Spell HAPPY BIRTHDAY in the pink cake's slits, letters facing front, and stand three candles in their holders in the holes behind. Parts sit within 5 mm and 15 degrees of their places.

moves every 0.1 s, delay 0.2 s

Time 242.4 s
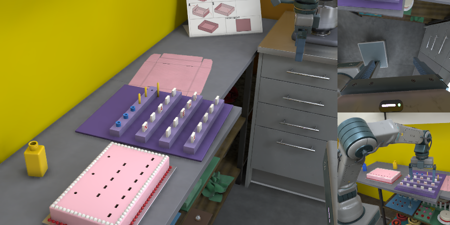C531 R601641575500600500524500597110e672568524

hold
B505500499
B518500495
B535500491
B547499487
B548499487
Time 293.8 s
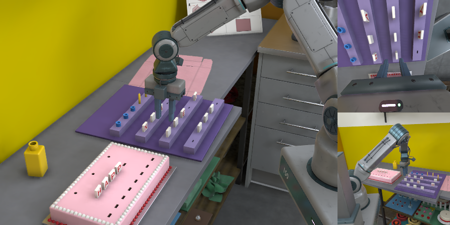C531 R500681545499600500593501462030e577580544

R511507519
R507506511
R503505505
hold
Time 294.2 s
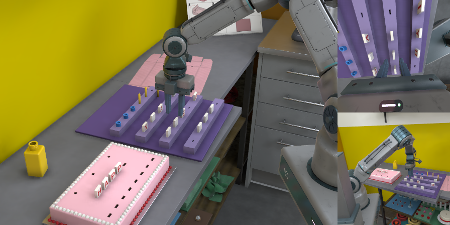C531 R506683556500600500593500462030e583582548

hold
hold
hold
R500505500
R500510501
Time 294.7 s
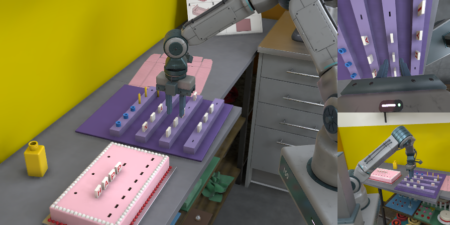C531 R507684556500600500593500462030e583583548

R500514500
R500515500
R500514499
R500512500
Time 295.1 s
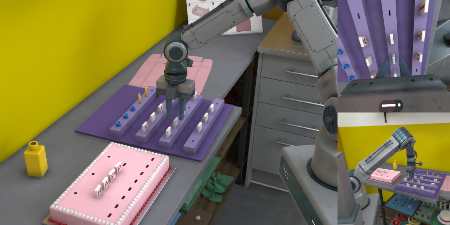C531 R507688557500600500593500462030e582585549

R500507500
R500503500
hold
hold
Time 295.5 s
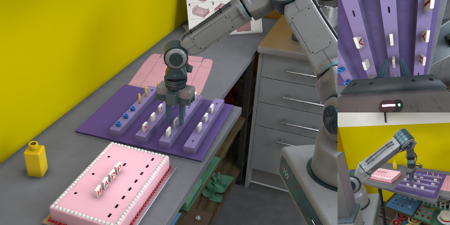C531 R507693557500600500593500462030e581587550

R500500500500500500476
hold
hold
hold
R500499500
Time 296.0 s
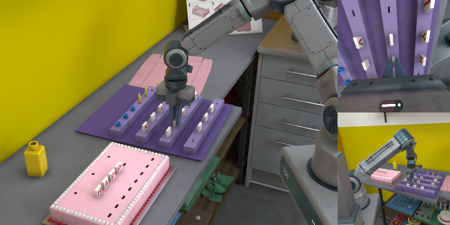C531 R507693557500600500593500462007e581587550

R500496500500500500497
R500490500500500500504
R500479499500499500500
R499469498500496500500
R496466493500484500500
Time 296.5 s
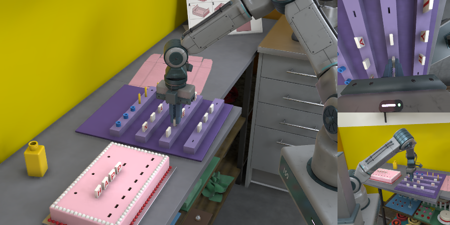C531 R507691557500600500593500462007e582586550

R492468488500471500500
R488474483500464500500
R487480479500463500500
R486487477499463500500
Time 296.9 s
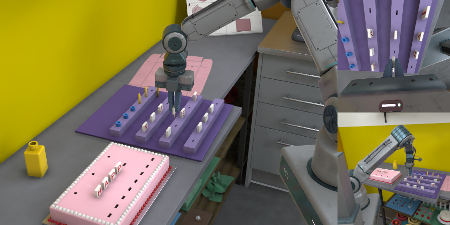C531 R505678554500600500599500483007e585582548

R486491477499463500500
R485495477500464500500
R485497477500464500500
R486497477500463500500
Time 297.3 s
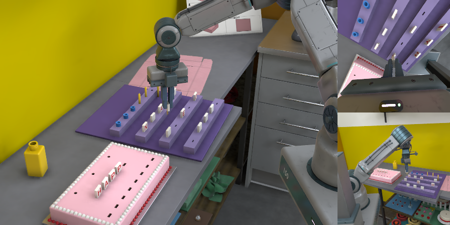C531 R500672545500600500594500535007e583583548

R486498478500463500500
R487499478500463500500
R486499478500463500500
R487499478500464500500
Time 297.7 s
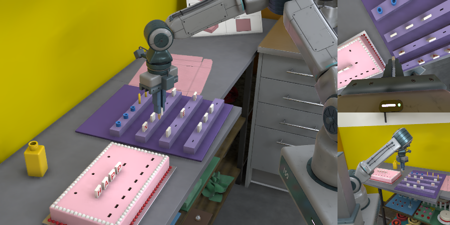C531 R494671536500600500564500577007e578587549

R487499478500464500500e485514501
R486499478500463500500e484515501
R486499478500463500500
R486498477500463500500
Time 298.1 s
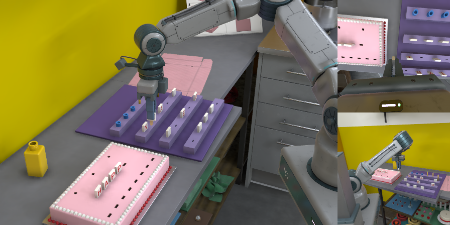C531 R488670526500600500517500599007e572591549

R486499477500463500500
R485499476500463500500
R485499476500463500500
R484499474500463500500
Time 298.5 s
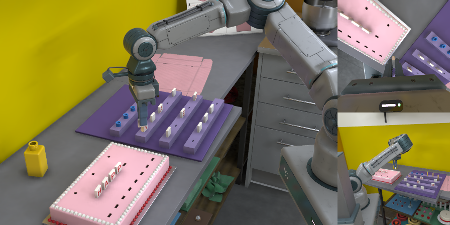C531 R483670517500600500464500593007e564596548

R484500474500464500500
R484501475500468500500e479514491
R486502477500474500500
R489504482500483500500
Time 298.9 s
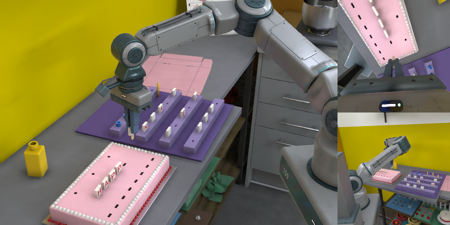C531 R476669507500600500422500563007e556601544

R493505487500491500500
R496505493
R498503498500499501500
R499502500
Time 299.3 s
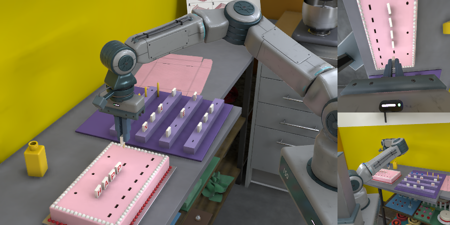C531 R472671499500600500408500540007e549605541

hold
hold
hold
R501510501
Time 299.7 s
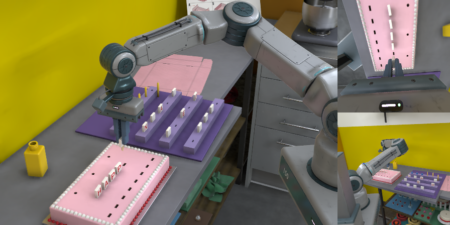C531 R471672498500600500408499539007e549605541

R501520503e499504501
R501526503e498501499
R501524501e497501498
R501520499
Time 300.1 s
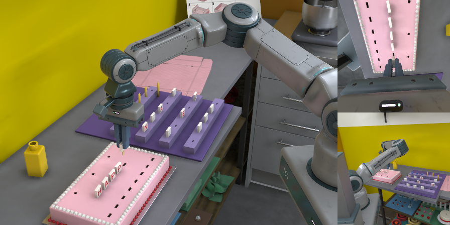C531 R471677499500600500408500539007e549606541

R500517500
R500514500e497504499
R500514500e496501497
R500513500e497497496
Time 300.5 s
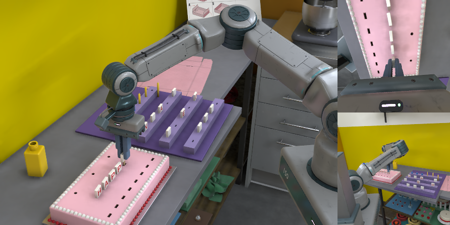C531 R471685499500600500408500539007e548608541

R500511500e498497497
R500506500e498499498
Re499500499
hold
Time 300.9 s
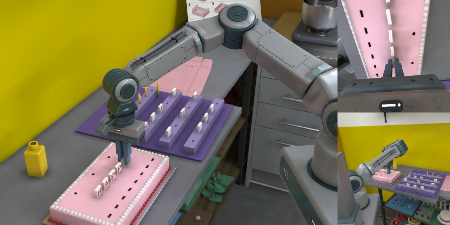C531 R471689499499600500408499539008e547607540

hold
R500502500500500499523
hold
hold
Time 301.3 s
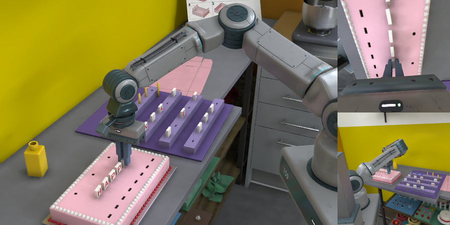C531 R471690499499600500408499539007e547607540

hold
hold
R500496500
R500490500
R500479502
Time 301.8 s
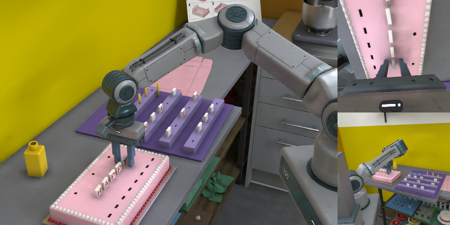C531 R471690499500600500408500539030e546607539

R501472506
R506476522
R511484540
R514494552499499500500
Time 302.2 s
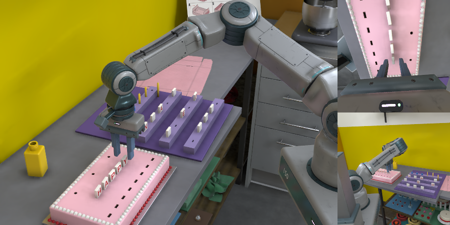C531 R472683500500600500408500539030e548603539

R514498553
R514502552
R514502553
R515503553
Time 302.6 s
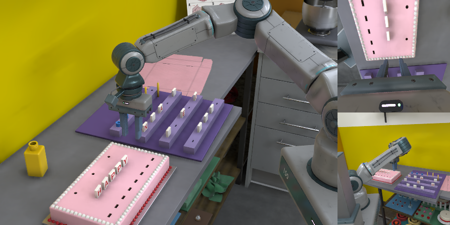C531 R476679519500600499408500538030e558602547

R515503553
R514503552
R514504551
R512505546501499500500
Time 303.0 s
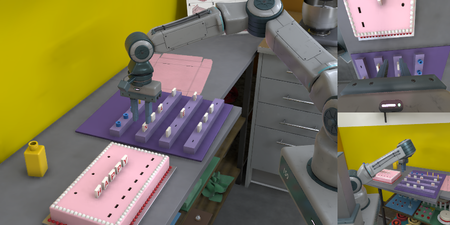C531 R482680541500600499407500538030e568604554

R510506538
R507507526
R505507517
R502505509
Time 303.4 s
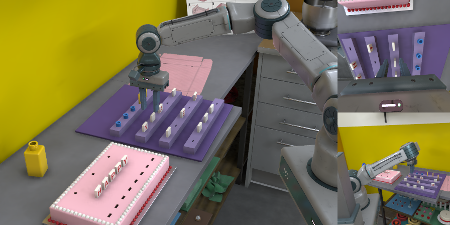C531 R487682559500600500407500537030e574607558

R501503503500500500500
R500502500
hold
hold
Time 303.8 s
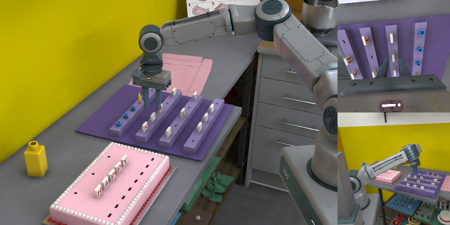C531 R488684564500600500407500537030e575609559

hold
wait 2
R500504499
R500509499
R500515499e497504500
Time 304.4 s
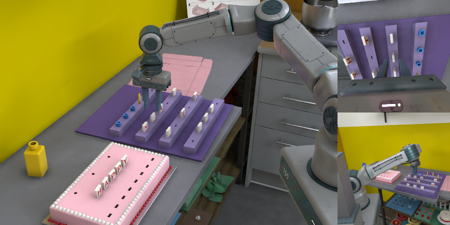C531 R488684564500600500407500537030e575609559

R500516499e496499498
R500515499e496499498
R500511500
R500508501
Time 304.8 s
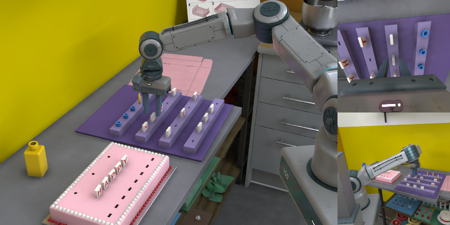C531 R488689564500600500407500537030e574610559

hold
R500501500
hold
hold
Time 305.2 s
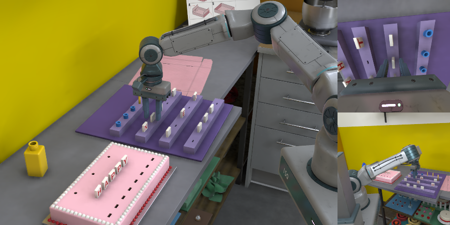C531 R488693564500600500407500537030e573611559

hold
R500499500500500500476
hold
hold
hold
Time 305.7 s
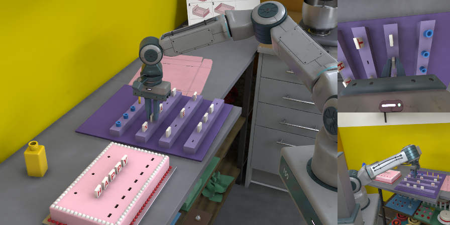C531 R488693564500600500407500537007e573611559

R500498500
R500493500500500500497
R500484499500501500504
R500473499
R499464491500509500500
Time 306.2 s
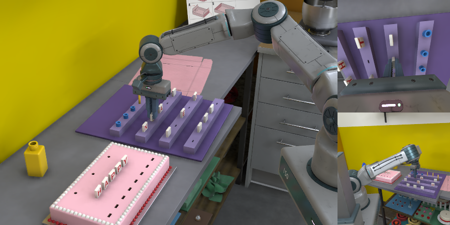C531 R488691564500600500407500537007e573610558

R496460478500522500500
R493465463500532500500
R491476454500536499500
R490487451500537500500
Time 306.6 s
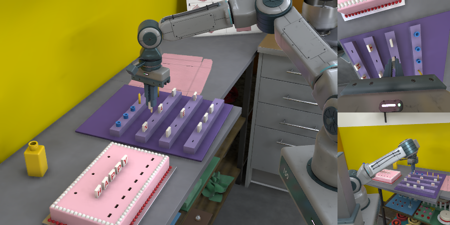C531 R487676558500600500417499555007e574602556

R490495451500538500500
R491498453499538500500
R491499454499538500500
R492498455500538500500
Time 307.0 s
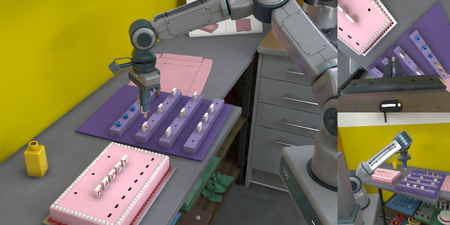C531 R483672538500600500456500590007e569592548

R492498456500538500500
R492499457500538500500
R492499458500538500500
R491498457500538500500
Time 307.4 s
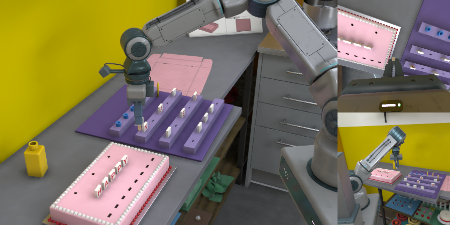C531 R480671520500600500508500600007e563585539

R492498457500538500500
R492499458500538500500
R492499458500538500500e484487468
R491499457500538501500e484492472
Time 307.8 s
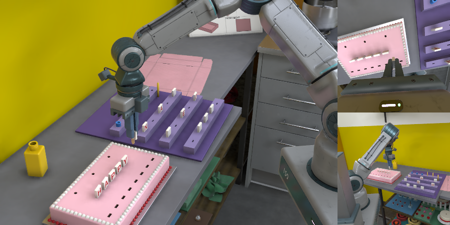C531 R477671502500600500558500581007e556580528

R491498455500538501500e484499478
R491499455500538500500e483506483
R491498453500538500500e482508483
R491499451500538500500e481508481
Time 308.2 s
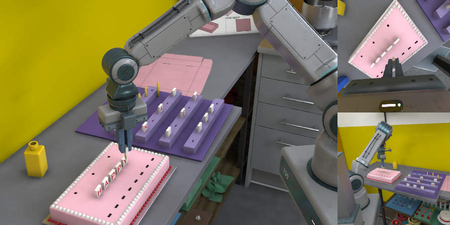C531 R473670484500600500592500540007e549577517

R490499448500538501500e479510478
R490500450500535501500e480508474
R491501455500529500500
R494503465500521500500
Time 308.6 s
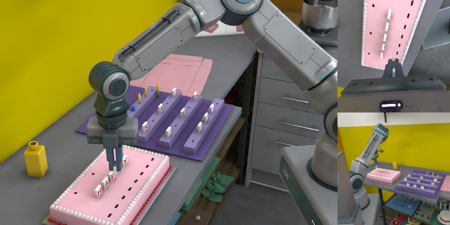C531 R470670464500600500599500487007e541580509

R495506476500512500500
R497506487500506500500
R499504494
R500502498
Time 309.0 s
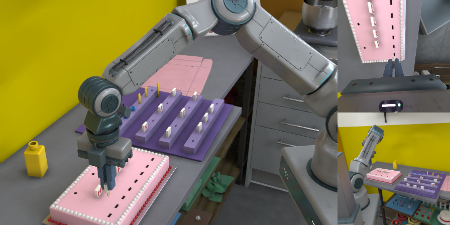C531 R467671451500600500593500462007e535582499

hold
hold
hold
R500510499
R501519498e493511504
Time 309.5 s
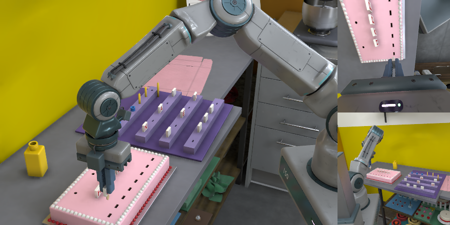C531 R467672450500600500592500461007e534583498

R501525498e490518508
R500524499
R500520500
R500516499
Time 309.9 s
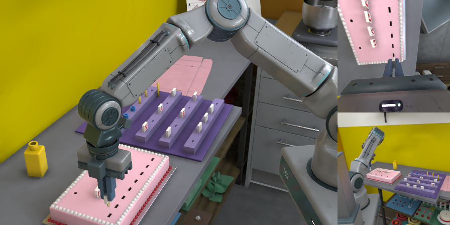C531 R467678449500600500592500461007e532587499

R500514500
R500514500
R500513500
R500510500
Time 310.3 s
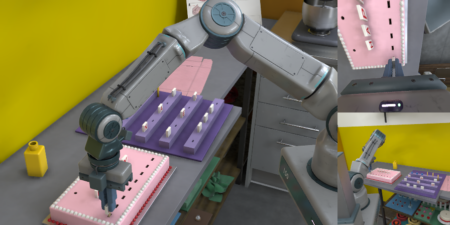C531 R467686449500600500592500461007e530591499

R500506500
hold
hold
hold
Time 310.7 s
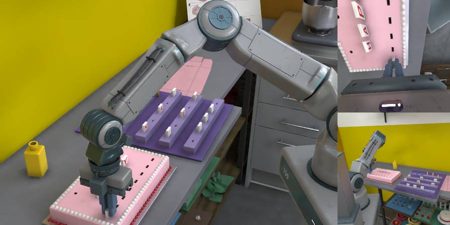C531 R467689449500600500592500461007e529592499

R500502500500500500523
hold
R500501500
hold
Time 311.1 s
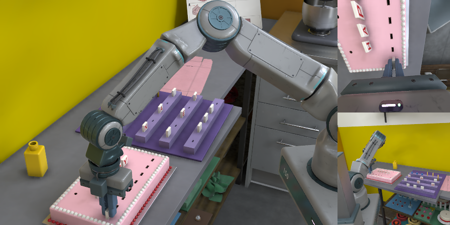C531 R467689449500600500592500461008e528593499

R500499500
R500495500
R500489500
R501478503
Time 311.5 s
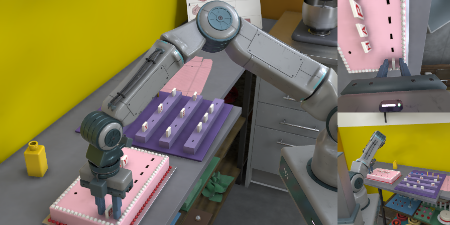C531 R467690449500600500592500461030e528593499

R504471508
R513474524
R523484540
R528493551
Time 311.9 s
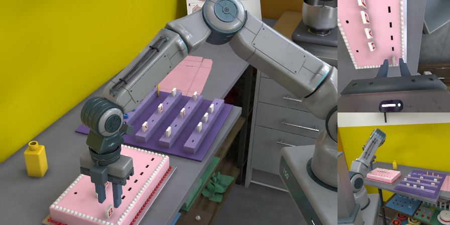C531 R468681451500600500592500461030e531589501

R529498552
R528501551
R529501552
R529501552
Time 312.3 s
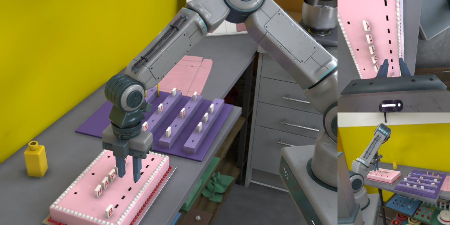C531 R479678472500600500592500461030e543580513

R529501551500499500500
R528502551
R528502552
R529502552
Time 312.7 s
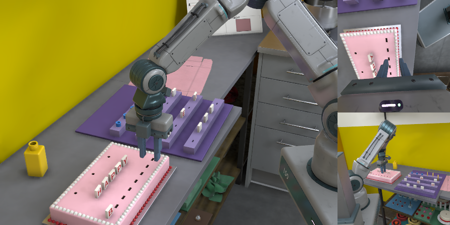C531 R491679493500600500593500462030e557575524

R529501551
R528501551
R528502552
R528502552
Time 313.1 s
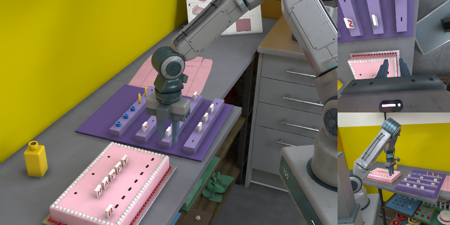C531 R503679514500600500593500462030e572572533

R529502551
R529501551
R528501552
R528502552
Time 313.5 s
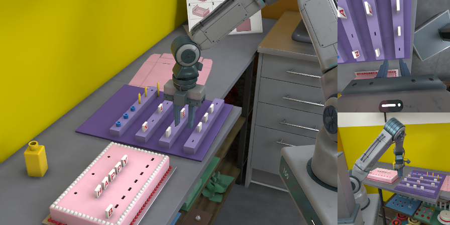C531 R514680536500600500593500462030e586572540

R528502551
R529502551
R528502551500500500500
R525504545
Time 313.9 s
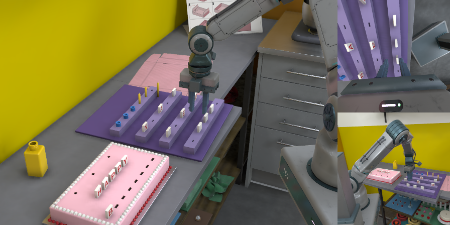C531 R525681557500600500593500462030e598575545

R520505537
R514506526
R510507517
R505506509
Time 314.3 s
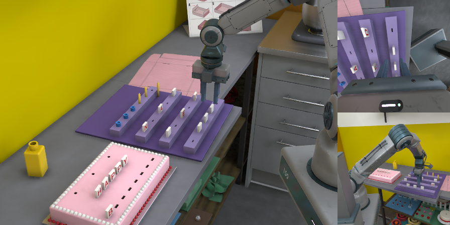C531 R535682575500600500593500462030e607579549

hold
R500501500
hold
hold
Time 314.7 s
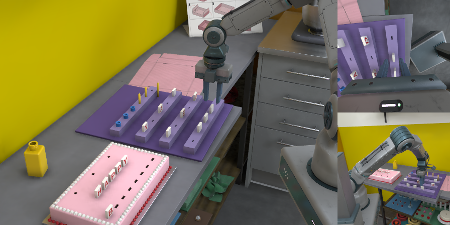C531 R537684578500600500593500462030e608581551

hold
hold
R500500499
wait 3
R499505500
R499510500
R499514500
R500515500e499510507
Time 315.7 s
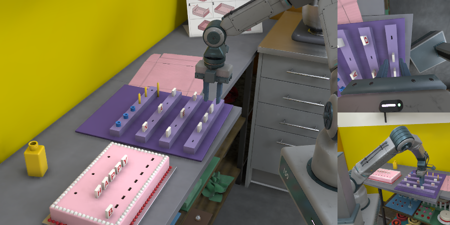C531 R537685578500600500593500462030e608581551

R501514499
R501511499
R500506500
R500503500
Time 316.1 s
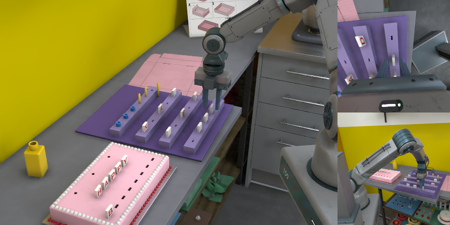C531 R537691578500600500593500462030e607585554

hold
R500500500
hold
hold
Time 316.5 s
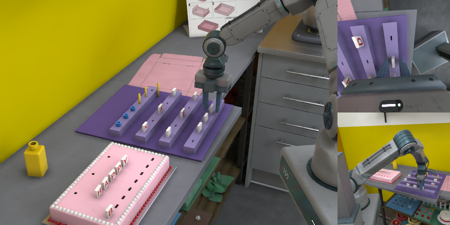C531 R537693578500600500593500462030e607586554

R500500500500500500476
hold
hold
hold
R500498500
